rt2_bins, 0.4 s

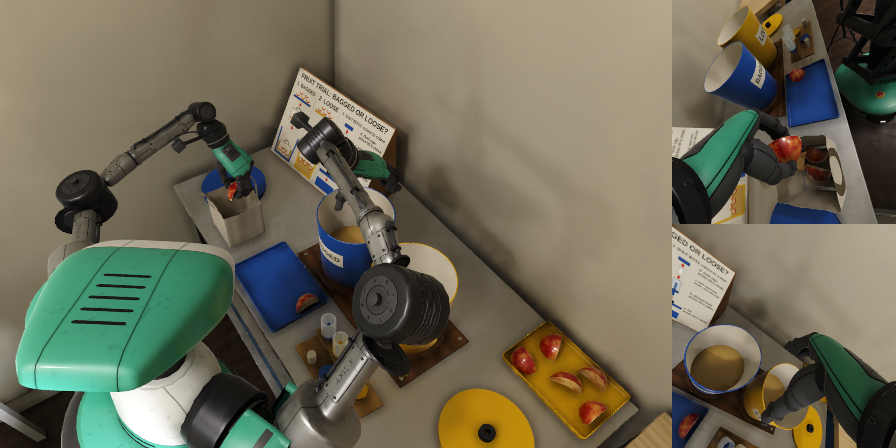R 542 -40 1175, -1 -1 -100, 93 -36 0, 96, tips 15 -12 123, 21 106 124, 4 106 125, -13 107 122, -28 104 102. L 539 353 967, -1 14 -99, -1 99 14, 29, tips 15 -24 124, 24 -67 125, 7 -68 125, -10 -43 56, -22 -42 51. Base. Camera -71 -400 1898, 54 37 -76, 57 -82 0

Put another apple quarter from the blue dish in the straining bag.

0 128 128 128 128 128 128 0 128 128 128 128 128 128 128 128 128 128 128 128 128 128 128 130 151 99 131 128 54 217 128 128 128 128 128 128 128 128 128 128 128 128 128 128 128 128 128 128
